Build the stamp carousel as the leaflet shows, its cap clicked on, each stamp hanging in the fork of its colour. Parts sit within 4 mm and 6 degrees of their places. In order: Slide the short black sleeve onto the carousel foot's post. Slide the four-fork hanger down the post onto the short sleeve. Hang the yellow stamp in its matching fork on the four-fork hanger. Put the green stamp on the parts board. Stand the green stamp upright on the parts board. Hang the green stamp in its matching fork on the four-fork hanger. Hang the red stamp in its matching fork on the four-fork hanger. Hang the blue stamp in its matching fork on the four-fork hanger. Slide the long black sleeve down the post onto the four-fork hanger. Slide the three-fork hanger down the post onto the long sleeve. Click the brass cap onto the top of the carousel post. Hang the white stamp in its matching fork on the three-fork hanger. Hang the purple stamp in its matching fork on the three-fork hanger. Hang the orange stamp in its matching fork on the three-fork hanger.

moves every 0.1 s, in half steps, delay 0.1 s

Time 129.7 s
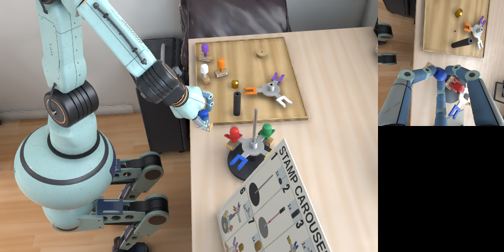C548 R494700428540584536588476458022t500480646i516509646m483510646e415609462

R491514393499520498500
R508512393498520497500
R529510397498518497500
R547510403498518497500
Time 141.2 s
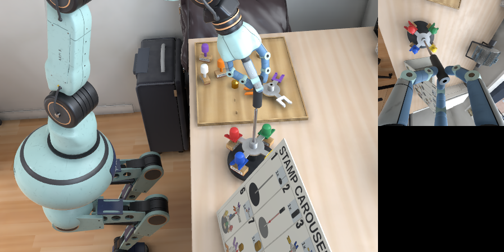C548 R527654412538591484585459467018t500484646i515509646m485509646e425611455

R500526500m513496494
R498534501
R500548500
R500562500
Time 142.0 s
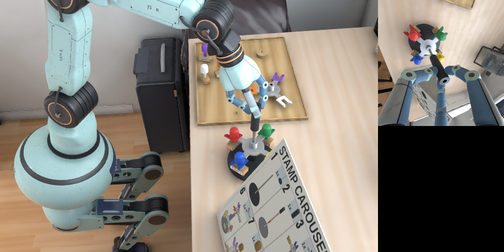C548 R527678412537592485585460467018t500484645i515509646m485509646e425611455

R500554500m514495493
R500536500m513496493
R500522500m513496494
R500510500
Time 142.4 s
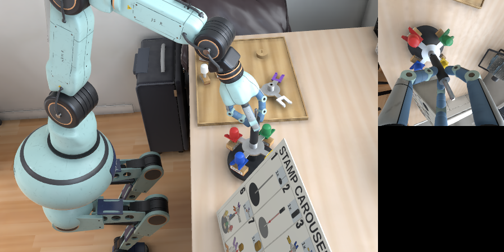C548 R528687412537592485585460467018t500484645i515509646m485509646e426611455

hold
Ri487497494
R500502500
Rt500503499i490498496m509497496
Rt500501500i497499499m503499499
Rt500499500i501500500m499500500
Rt500497500i503501500m498501500
Rt500495500i504502500m496502500
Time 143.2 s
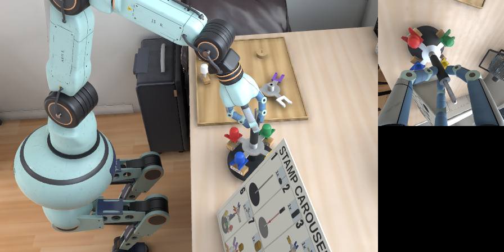C548 R528687412537592485585460467020t500484646i516510647m484510646e426611455

Rt500492501i505503500m495503500
Rt500494501
hold
hold
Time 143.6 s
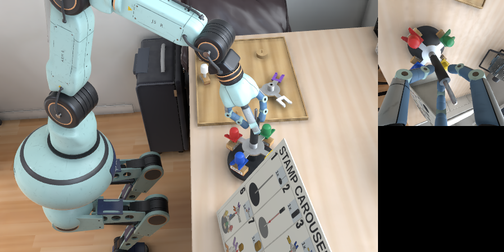C548 R528688412537592485585460467033t500476646i522513647m479513646e426611455

hold
R488494504t500497500i502501500m498501500
R475488510t500499500i500499500m500499500
R464482515501498502500i499500500m500499500
R460484523500496503500t500501500
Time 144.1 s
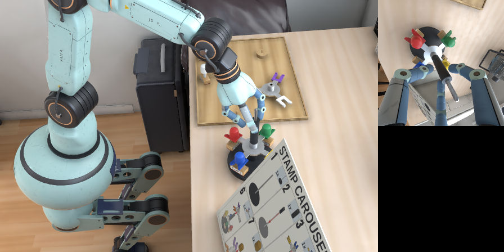C548 R525686413537591485585460467036t500474647i523513647m478513646e424611456

R461498541500492503500
R465512560501486504500
R474524578501480507500
R486530589501476507500
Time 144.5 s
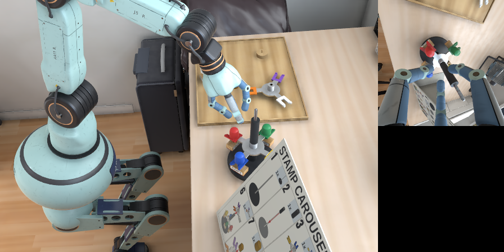C548 R517686421536592487588461472034t500475646i521513647m478512646e415609459

R502532594501472507500
R519532589501470507500
R538534585502468509500
R549532576502466509500
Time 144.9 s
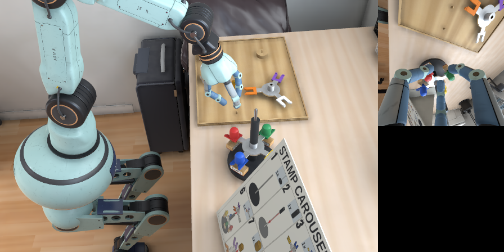C548 R517692441533594493594466490034t500475646i521513647m478512646e414608458

R556530566501466507500
R557528560501466507500
R557526557502464506500
R558526556502464506500
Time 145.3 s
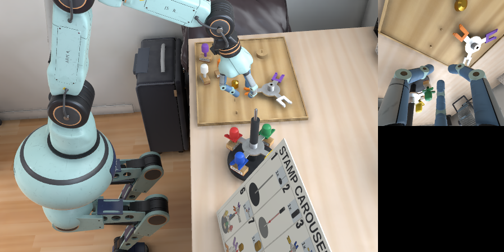C548 R529700458527596502595473517034t500475646i521513647m478512646e432613457

R557528557502464506500
R555528558502466506500
R557528557501468504500
R554526554500472503500
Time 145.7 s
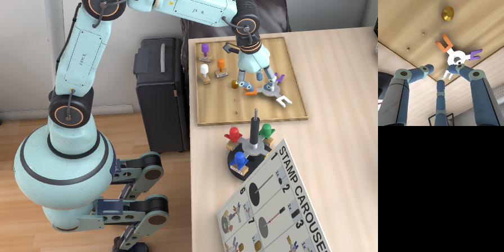C548 R542706471521597509588478542034t500475646i521513647m478512646e448622460

R542520538501480502500
R527512525501486502500
R513504510
R505502504502498499500
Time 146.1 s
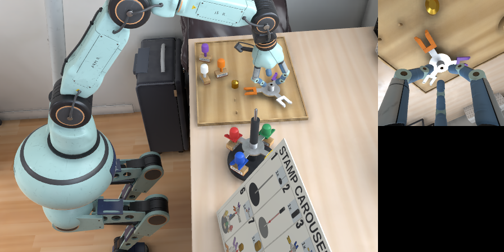C548 R550710478517598511582480554034t500475646i521513647m478512646e455627461

R500500500
hold
hold
hold
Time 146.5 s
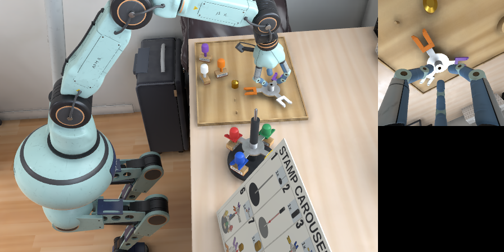C548 R550710479518598512582479554034t500475646i521513647m478512646e455627461

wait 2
R502512499
R502526499498500501500
R502532499
R502530499
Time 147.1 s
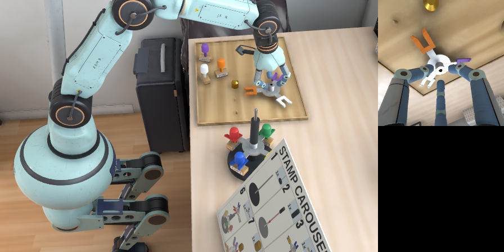C548 R550713478517598511582480554034t500475646i521513647m478512646e456628461

R499518498
hold
hold
Rt500505500i496497500m504498500
hold
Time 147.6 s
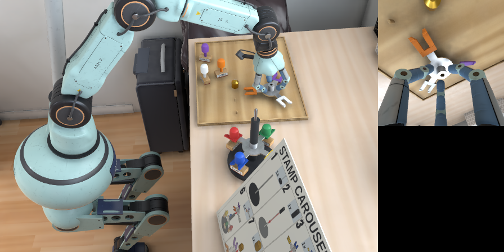C548 R550716478517598511582480554033t500475646i521513647m478512646e457629462

Rt500505500i496497500m504498500
Rt500505500i496497500m504498500
Rt500505500i495497500m504498500
Rt500505500i495497500m504498500
